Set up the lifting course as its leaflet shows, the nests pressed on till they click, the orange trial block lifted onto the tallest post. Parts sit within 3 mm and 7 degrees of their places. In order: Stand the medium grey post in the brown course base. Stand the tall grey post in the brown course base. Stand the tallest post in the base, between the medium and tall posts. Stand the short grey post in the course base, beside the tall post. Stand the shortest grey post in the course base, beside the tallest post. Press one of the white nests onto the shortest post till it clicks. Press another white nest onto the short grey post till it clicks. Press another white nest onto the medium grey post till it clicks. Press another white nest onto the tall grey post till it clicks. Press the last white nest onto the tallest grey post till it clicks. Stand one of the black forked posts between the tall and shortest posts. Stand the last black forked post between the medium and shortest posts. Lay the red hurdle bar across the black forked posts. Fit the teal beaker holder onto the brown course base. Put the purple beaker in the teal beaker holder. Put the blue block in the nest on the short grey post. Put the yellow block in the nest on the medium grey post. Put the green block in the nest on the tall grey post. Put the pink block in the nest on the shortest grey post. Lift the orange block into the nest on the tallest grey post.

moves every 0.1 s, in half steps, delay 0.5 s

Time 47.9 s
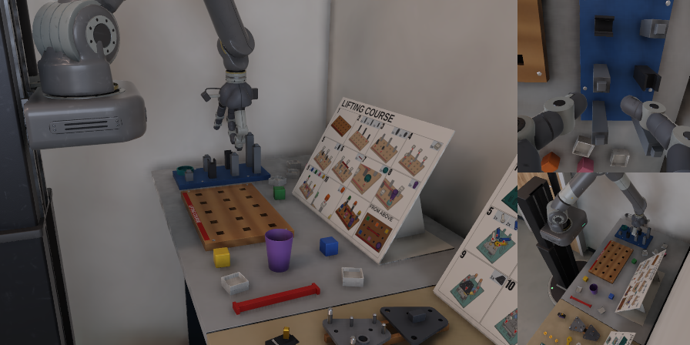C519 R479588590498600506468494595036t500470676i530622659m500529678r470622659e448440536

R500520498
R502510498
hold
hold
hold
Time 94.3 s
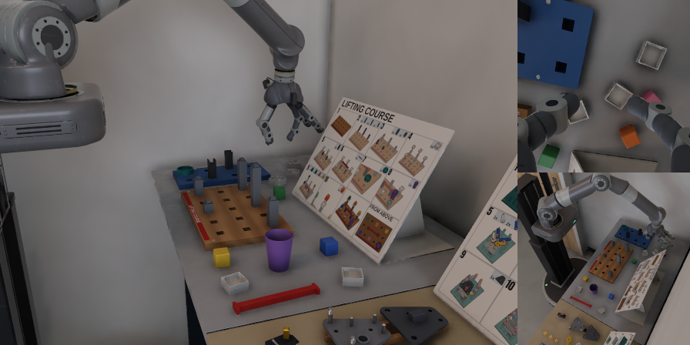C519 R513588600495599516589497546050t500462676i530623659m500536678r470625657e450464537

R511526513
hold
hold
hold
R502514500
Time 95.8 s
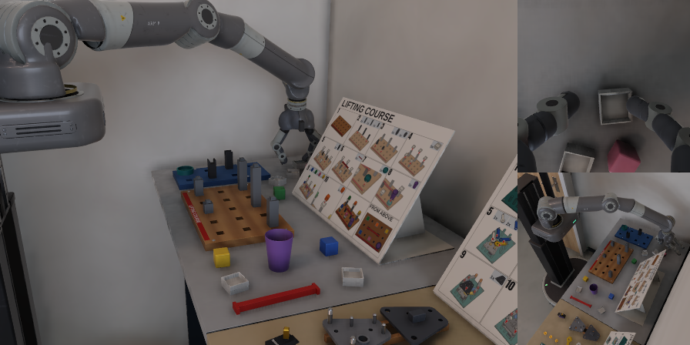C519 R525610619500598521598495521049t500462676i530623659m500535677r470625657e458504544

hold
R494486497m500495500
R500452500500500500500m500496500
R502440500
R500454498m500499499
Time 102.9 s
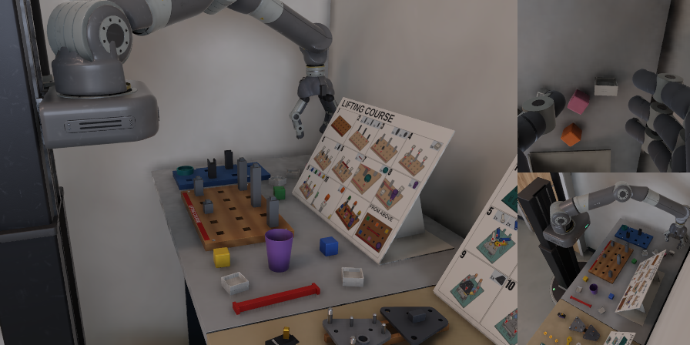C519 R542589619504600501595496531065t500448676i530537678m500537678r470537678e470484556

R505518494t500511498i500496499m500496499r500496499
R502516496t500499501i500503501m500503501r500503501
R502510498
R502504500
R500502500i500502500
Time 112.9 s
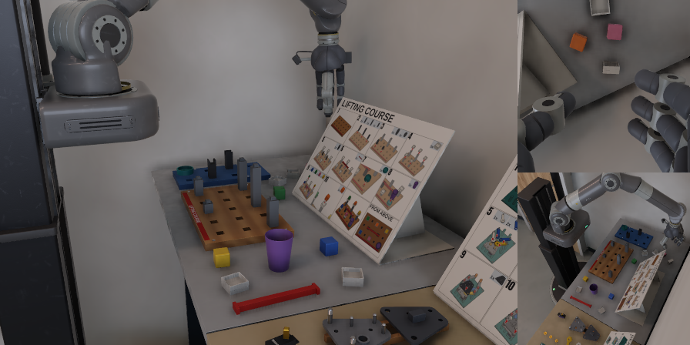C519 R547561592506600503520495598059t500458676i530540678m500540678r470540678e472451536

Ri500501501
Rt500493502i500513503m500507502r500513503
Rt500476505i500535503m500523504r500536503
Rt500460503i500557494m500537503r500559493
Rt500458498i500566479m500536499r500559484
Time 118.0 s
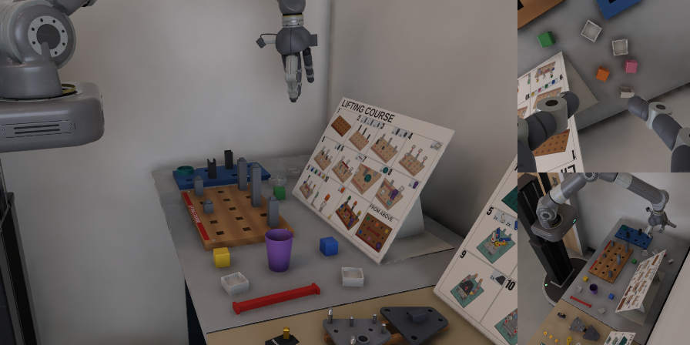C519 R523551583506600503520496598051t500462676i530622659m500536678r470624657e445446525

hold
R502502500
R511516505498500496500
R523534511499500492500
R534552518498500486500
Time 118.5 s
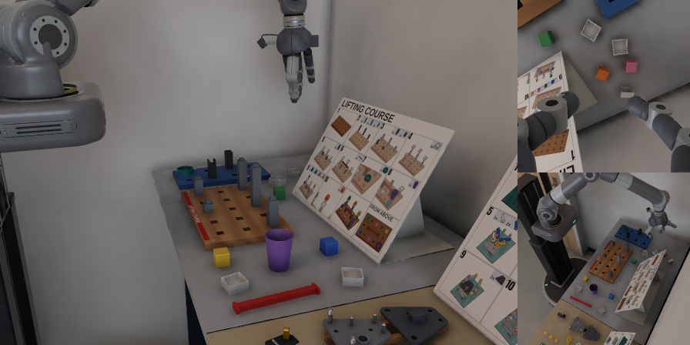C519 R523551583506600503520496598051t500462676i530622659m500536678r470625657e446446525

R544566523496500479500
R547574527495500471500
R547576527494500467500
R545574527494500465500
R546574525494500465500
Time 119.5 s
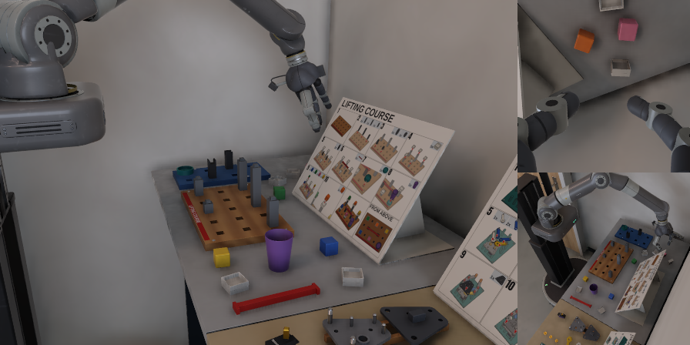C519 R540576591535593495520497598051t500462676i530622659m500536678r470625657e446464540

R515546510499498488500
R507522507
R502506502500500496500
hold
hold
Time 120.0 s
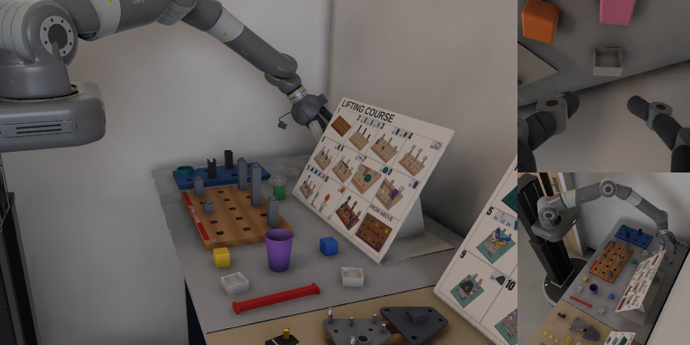C519 R552597597558581490520497598051t500462676i530622659m500536678r470625657e443489552

R500514498
R500530498
R500540498
R500540500
R500532500
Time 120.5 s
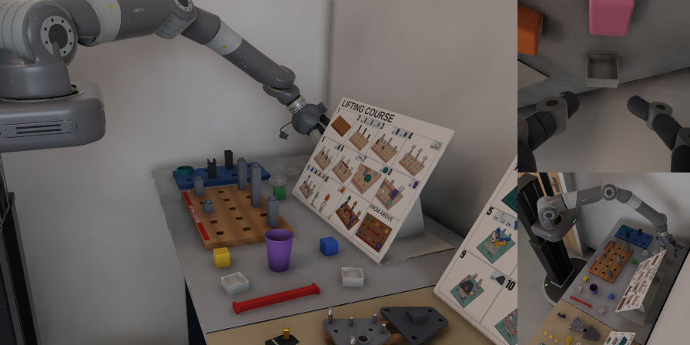C519 R554601598562578490519497598051t500462676i530622659m500536678r470625657e442498554

R500522500500500500500
R500512500
hold
hold
hold
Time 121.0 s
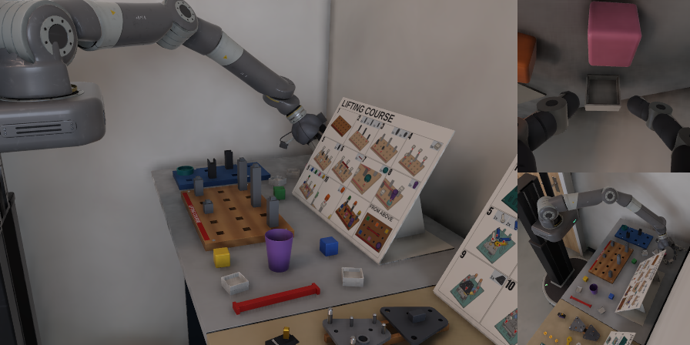C519 R554610598561578490520497598051t500462676i530622659m500536678r470625657e443504554

Rt500504500i500503497m500496500
R500502500t500512500m500489500
Rt500507499i500501499m500489498r500498502
Rt500502500i500503497m500498500r500499500
R500500500t500502500m500497500
Rt500514496i500501499m500480494r500498502
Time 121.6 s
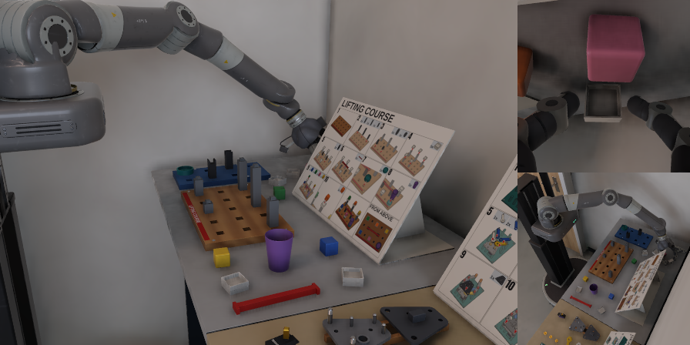C519 R554612598561578490520497598051t500462676i530622659m500536678r470625657e444507554

Rt500525491i500498502m500463484r500497502
Rt500529488i500494505m500458479r500495504
Rt500526490i500493506m500461482r500492506
Ri500492506m500462483r500492506
R500496500t500524492i500494504m500464484r500492505
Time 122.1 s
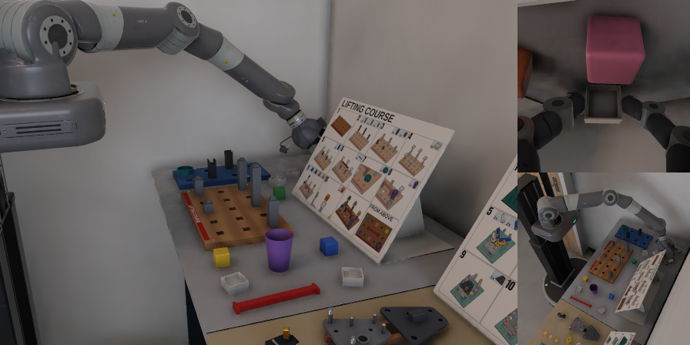C519 R554612598561578490520497598035t500469676i530621661m500527678r470620661e444507554

R498482498500498502500t500523492i500495503m500465485r500492505
R494464497502494504500i500495503m500466485r500493504
R481444492503486510500t500522492i500494503r500492504e488414499
R464432484502478516500i500494503m500467486
R446430476502472520500i500494503r500494503e499364468
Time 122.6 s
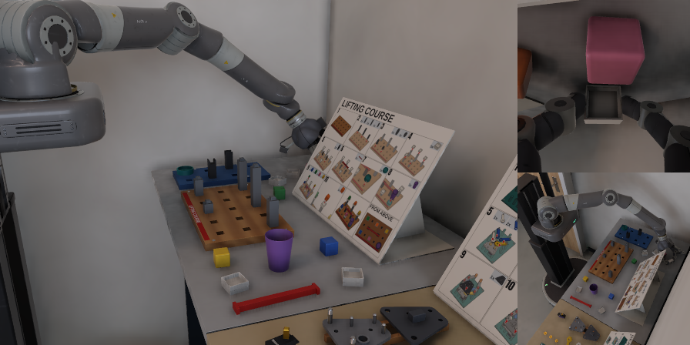C519 R554612598561578490520497598031t500471675i530612668m500526677r470612668e444507554

R435440469501466526500t500521493i500494503r500494503e507368452
R427448464499462530500i500494503e519378434
R422452457496458534500e540388412
R419458453494454538500i500496501m500468487
R423462451490452537500
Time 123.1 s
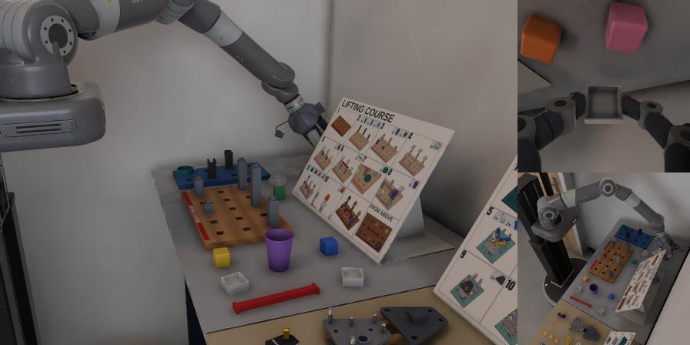C519 R548599596555583499507496600031t500471675i530603673m500526677r470600674e442489553

R425470452488452537500
R429476452486454537500
R431480450482454534500
R433484448478452532500m500469487
R435486447475452529500
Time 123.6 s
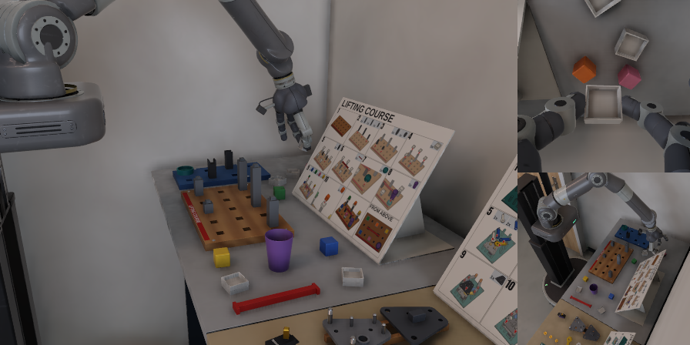C519 R526586585527595513468496595031t500471675i530595676m500526677r470595676e448457534

R437490447473454527500
R436492445471454525500
R436496441467454523500
R436498439466452518500
R437504435464452516500e474508537
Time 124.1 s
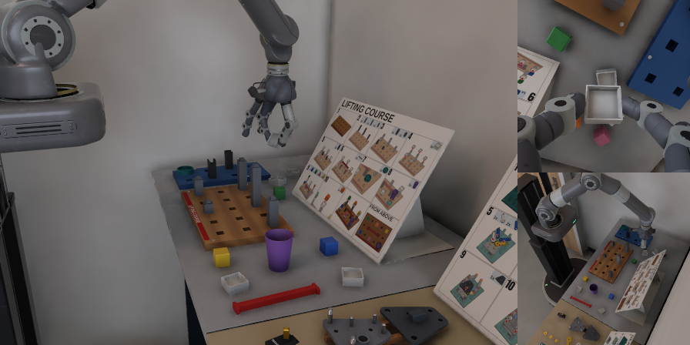C519 R506581572494600501431495572031t500471675i530594676m500526677r470595676e455448518

R437508431462454512500
R436512427461454508500
R436518421461452504500
R437528413462452502500
R439540411462456498500
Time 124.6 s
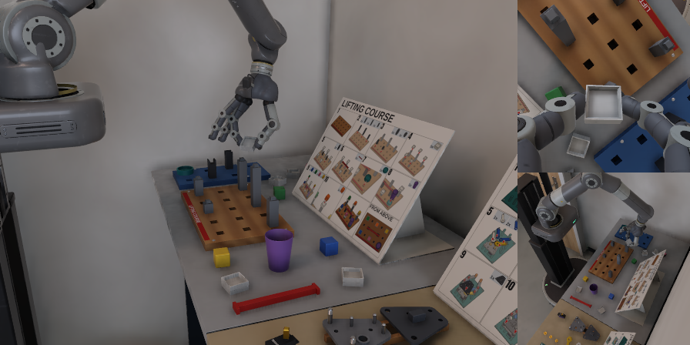C519 R488579555482593468407494536031t500471675i530594676m500526677r470595676e453448520

R449556416466460494500
R461564431474466495500
R478560457482476496500
R490546479488486497500
R497524492
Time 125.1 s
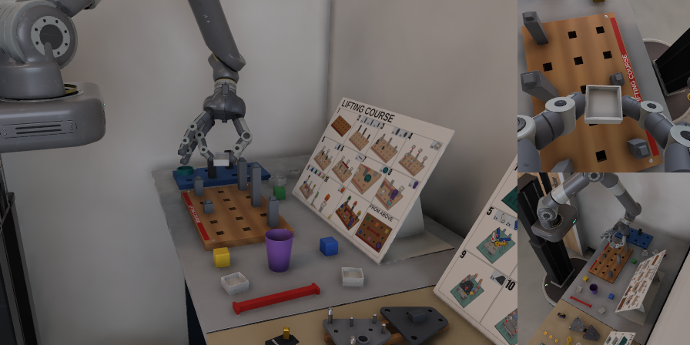C519 R471584532500575434400495494031t500471675i530594676m500526677r470595676e443449531

hold
R500500500
hold
hold
R500510500500500498500
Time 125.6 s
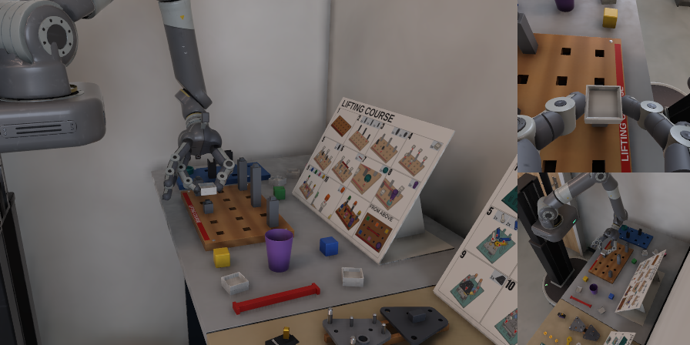C519 R464598519519562424404495472031t500471675i530594676m500526677r470595676e436461544

R500520502502500496500
R500522502
R500518500500500498500
R500514500
R500512500
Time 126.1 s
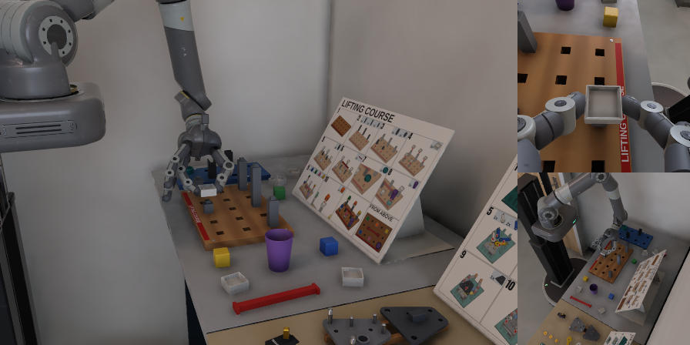C519 R464598520519562424404495472031t500471675i530594676m500526677r470595676e436461545

R500508500
hold
hold
R500506500
R500512500
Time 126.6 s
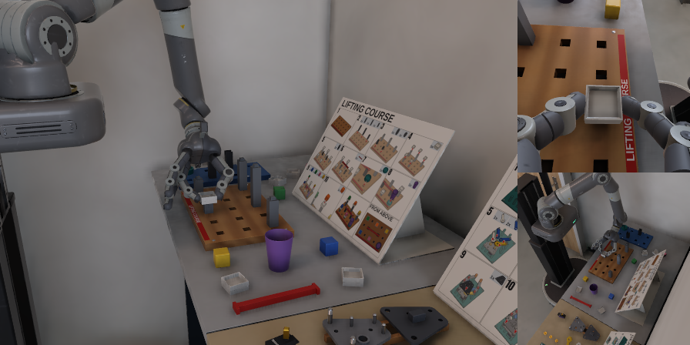C519 R464604520521562424404497472031t500471675i530594676m500526677r470595676e436466547

R500514500
R500516498
R500516500
R500516500
hold
Rm500468487
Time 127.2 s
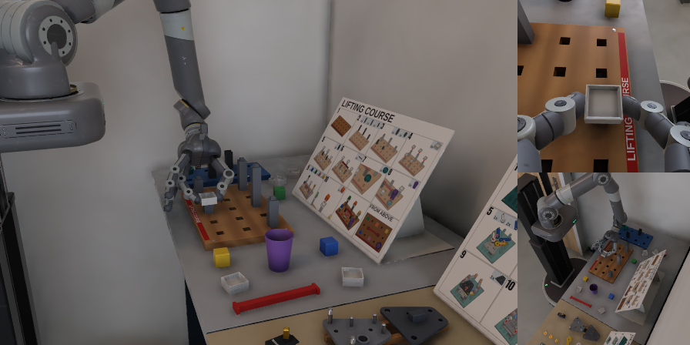C519 R464604520521562424404498472031t500471675i530594676m500526677r470595676e437467547

hold
hold
R500514500
R500516500
hold
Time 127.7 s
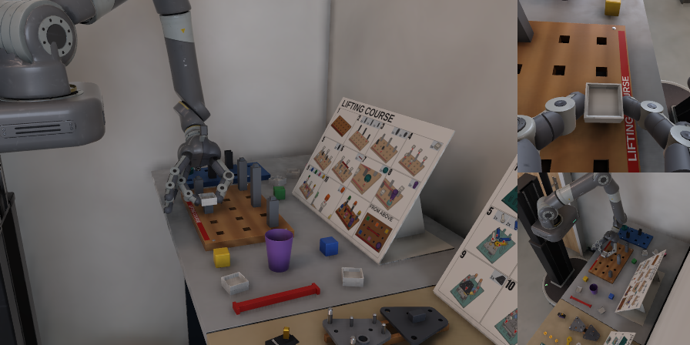C519 R464606520521562424404498472031t500471675i530594676m500526677r470595676e437468548

hold
hold
R500506498t500511497m500483495
R500500498t500501500m500499500
Rt500499500m500501500
Rt500497500m500502500
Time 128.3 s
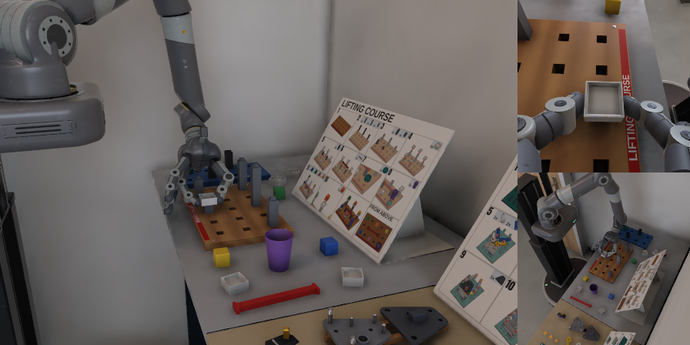C519 R464606520521562424404498472031t500471675i530594676m500526677r470595676e437469548

Rt500496500m500503500
Rt500493500i500509496m500507500r500508496
R500500500t500493500i500519490m500507500r500517491
Rt500496500i500517490r500517490
R500496500i500516489r500516489
R500478500i500512491r500513490
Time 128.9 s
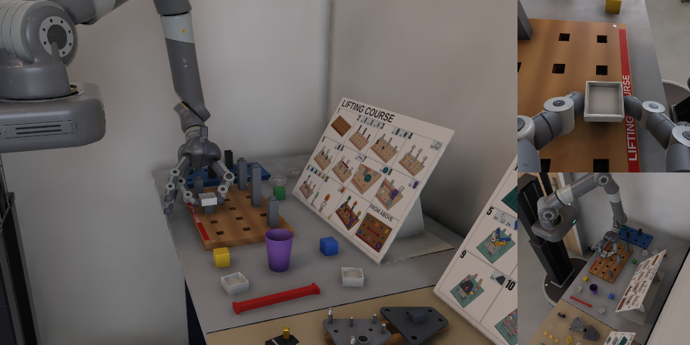C519 R464606520521562424404497471036t500469675i530594676m500528678r470595676e437468548

R504456504500504500500i500511492r500511492
R519440524506516501500i500506496
R537434546512528501500i500503497r500503497
R555442564518540504500
R564452575522548502500i500501499r500502498
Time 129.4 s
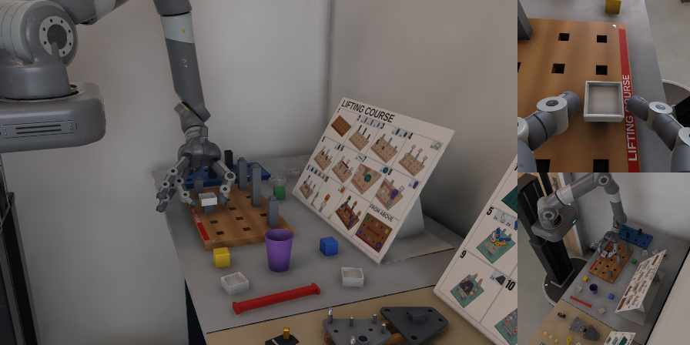C519 R464606520521562424404497472050t500462675i530613665m500535678r470613666e437468548

R566464578524552501500i500503497r500505496
R562474575524552499500i500503497
R561480569525552497500i500504496r500502498e543514474
R559484567525554493500
R555488564525554491500i500505496
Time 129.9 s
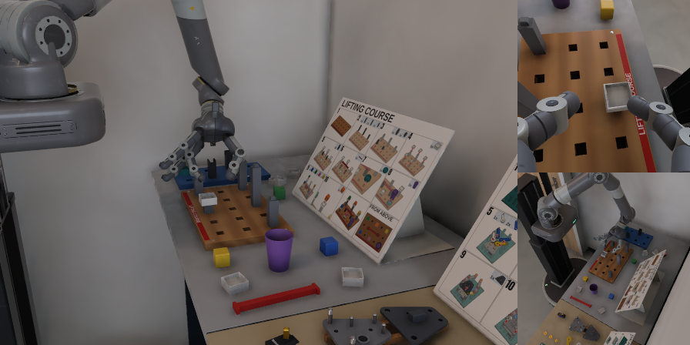C519 R471591529506569428400498490050t500462675i530622660m500536678r470622660e442457538

R554490562523552488500i500505496
R552494562522550486500
R551496564522552484500i500501499
R551500566520552482500i500501499
R551502566518552480500
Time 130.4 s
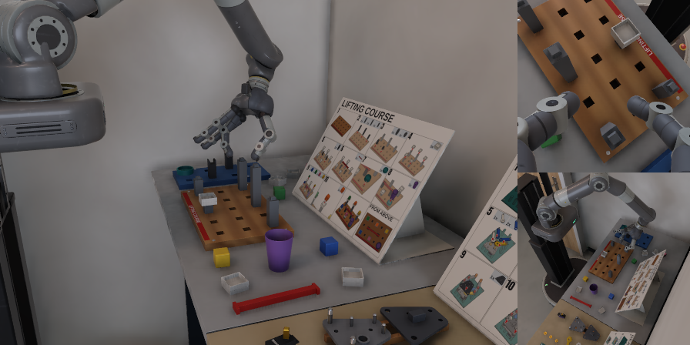C519 R487584550477583450408498538050t500462675i530621661m500536678r470625657e454459530

R553508568516552480500
R555514570515552477500
R554524574511552475500
R554534576509552475500
R549554572507546477500
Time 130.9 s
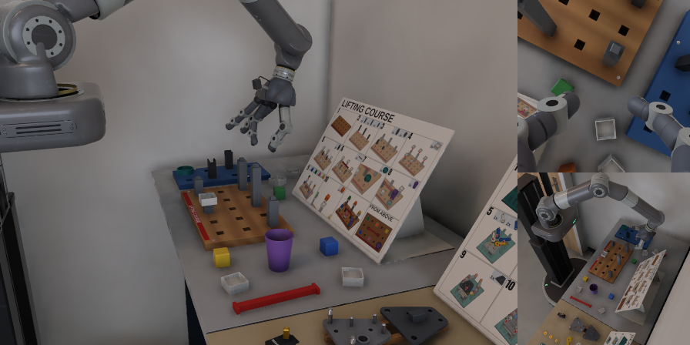C519 R501582568472594480436497577050t500462675i530624658m500536678r470625657e461462526

R544568559504540478500
R528566539504530484500
R512554517503518488500
R504530504503508492500
hold
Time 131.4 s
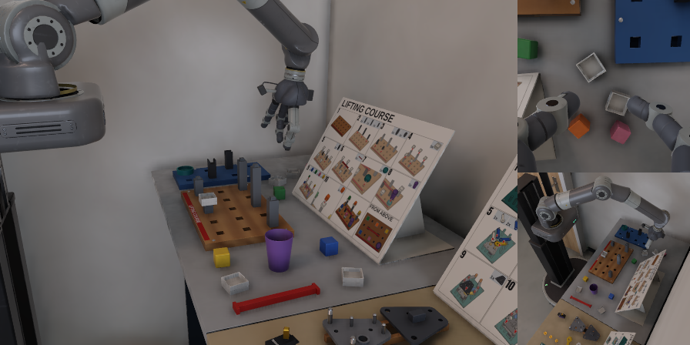C519 R516587588487599500480497598050t500462675i530623658m500536678r470625657e461470531

hold
hold
hold
R500516500
R500530498e499520508
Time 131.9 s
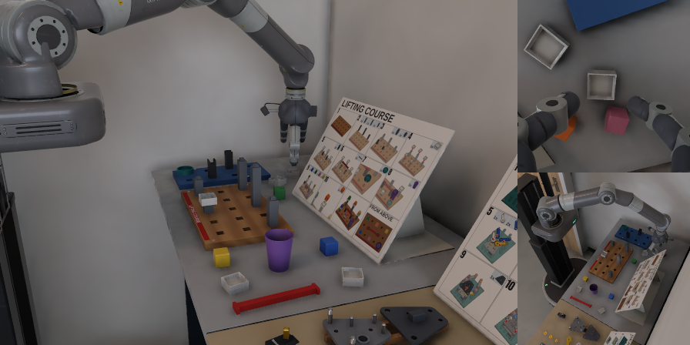C519 R523602597499600504504496600050t500462675i530623658m500536678r470625657e460482538

R500540498
R498540500
R498534498500502500500
R500522498
R502510498
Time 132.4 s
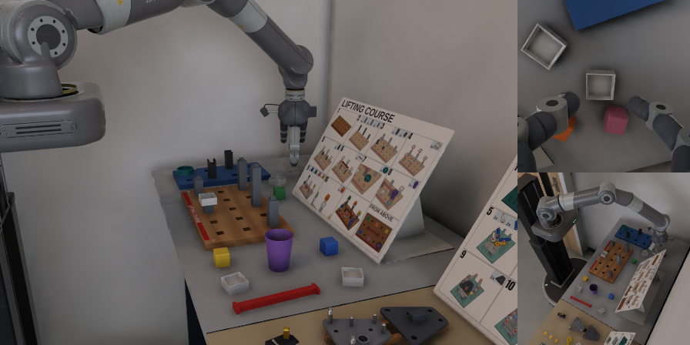C519 R522603597500600504504496600050t500462675i530623658m500536678r470625657e460482538

hold
R500500500
hold
Rt500503500m500496500
R500502500t500511500m500489500
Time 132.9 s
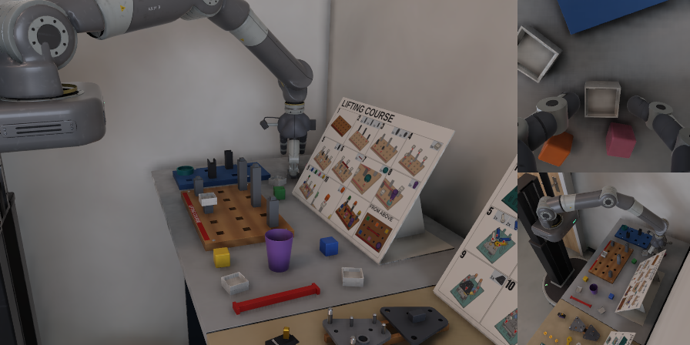C519 R522612597500600504504496600050t500462675i530623658m500536678r470625657e461489539

R500504500t500507499i500500499m500490498r500498502
Rt500501500i500501499m500499500r500500499
Rt500501500m500498500r500500499
Rt500513497i500501499m500481495r500497503
Rt500524492i500497502m500464485r500495504
Rt500529488i500493505m500458479r500492506
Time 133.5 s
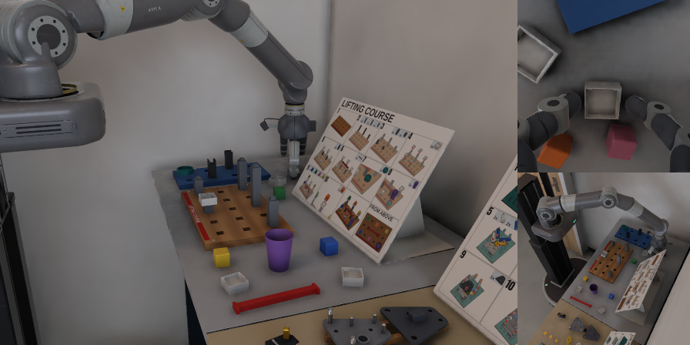C519 R522613597500600504504496600043t500465676i530623658m500532678r470625657e461489539

Rt500528489i500493505m500460481r500492506
Ri500496503m500461481r500492506
Rt500526490i500499501m500462482r500492505
R500496500t500525491m500463483r500492505
R500482498i500501499r500492505
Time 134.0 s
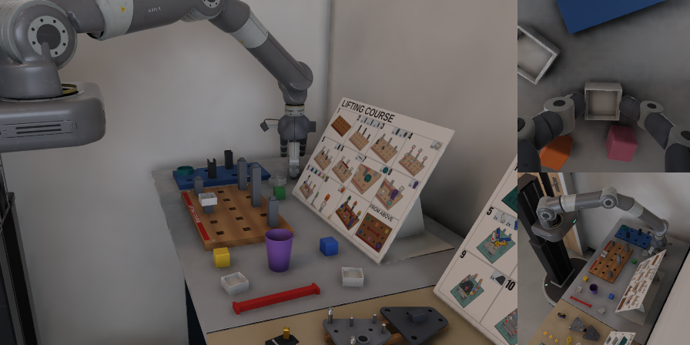C519 R522613597500600504504496600032t500470675i530619662m500525677r470622659e461490539

R496464496500498500500r500492504
R487442489500496500500m500464484r500492504
R474424481500494500500t500524491i500497502r500493504
R455422469500492500500i500495503
R438430455500490500500r500495503
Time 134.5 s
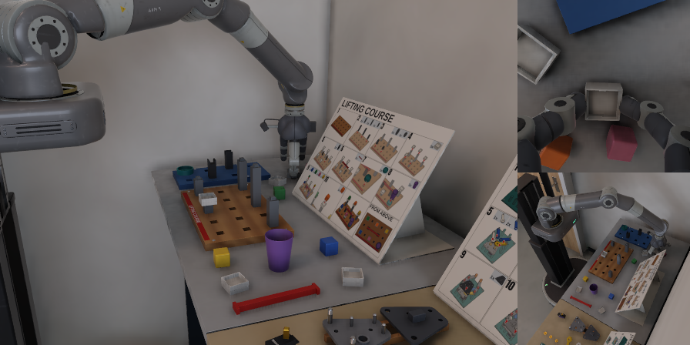C519 R522613597500600504504496600031t500471675i530608670m500525677r470609668e461489539

R429440446498488502500
R424450443498488502500
R420462441498488502500i500498501
R416470439498486502500
R416476439498486502500e455434467
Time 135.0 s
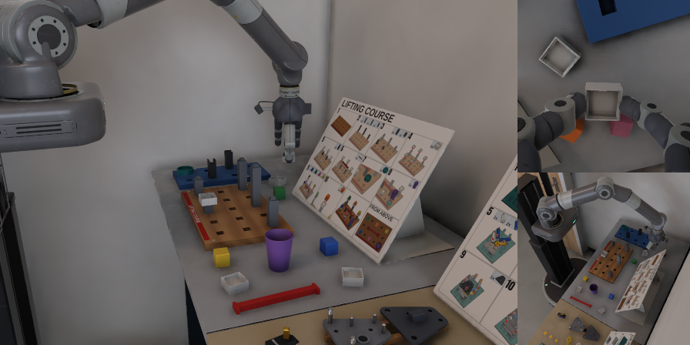C519 R517597593501600505500495600031t500471675i530606671m500525677r470598674e456470536

R414482436498486502500i500498501
R412490436498486502500
R414494436498488502500
R416500439498488502500
R416510439498488502500
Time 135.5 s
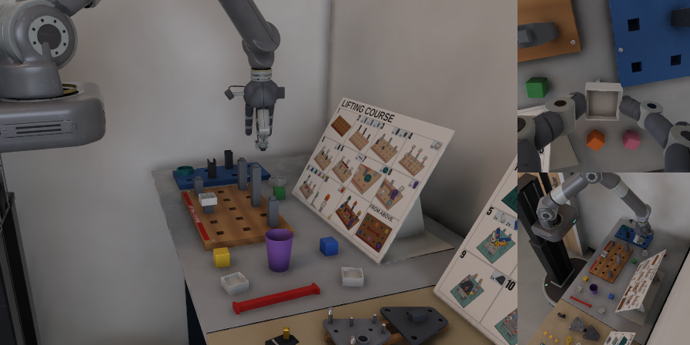C519 R496584577500600505488495599031t500471675i530602673m500525677r470595676e445445525

R418522439498490502500
R425532446500492500500
R450538462500494500500
R472540479
R489526493498498502500
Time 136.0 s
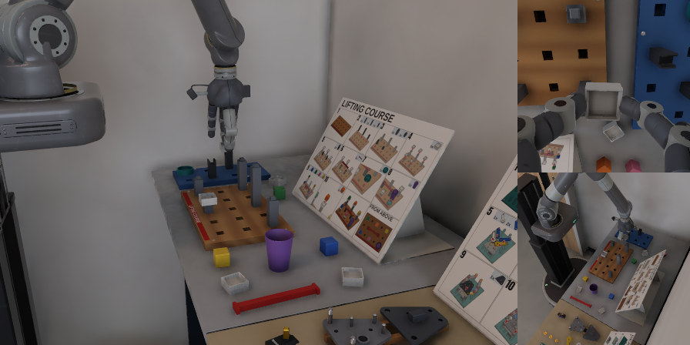C519 R472582560500600504475496597031t500471675i530601674m500525677r470595676e435431515

hold
hold
R500510498
R500522498500498502500
R502522500
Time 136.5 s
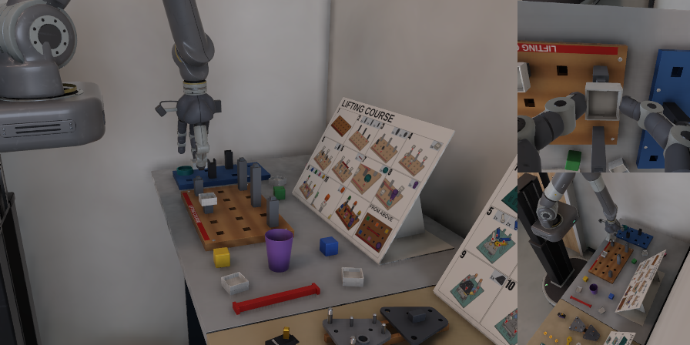C519 R456590548499600504469496595031t500471675i530601674m500525677r470595676e433430515

R502516500
R500514500
R500514500
hold
hold
